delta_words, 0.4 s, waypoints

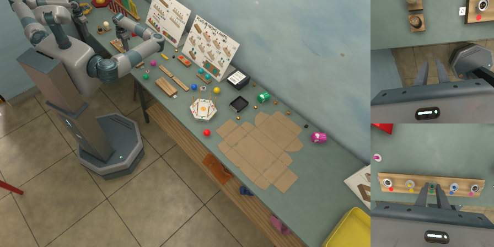R -449 1315 1479, 0 100 0, 60 0 -80, 25. L -774 1282 1613, 0 100 0, 70 0 -71, 25. Base. Camera 1364, 1 85 52, 100 -1 0

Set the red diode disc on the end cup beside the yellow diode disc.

R right 26 up 28 near 29 tipaway 0 L tipaway 0 B500500500
